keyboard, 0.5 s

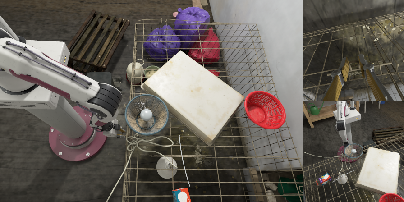R -99 1122 285, 40 92 0, 1 0 100, 25. Camera 1510, 7 90 43, 100 -8 0

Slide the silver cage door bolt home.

> w19 x6
